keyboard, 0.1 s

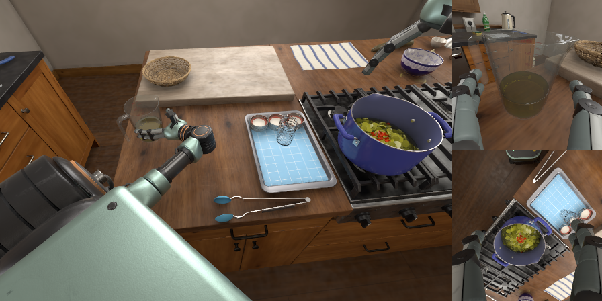R 350 234 373, 0 100 0, -78 0 63, 126, tips 0 -75 146, 12 74 147, -12 74 147. L -260 561 603, -81 19 55, 56 0 83, 126, tips 0 75 145, 12 -74 147, -12 -74 147. Camera 644, 0 77 64, 100 0 0

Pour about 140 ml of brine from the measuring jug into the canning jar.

L> a8 f3 w6
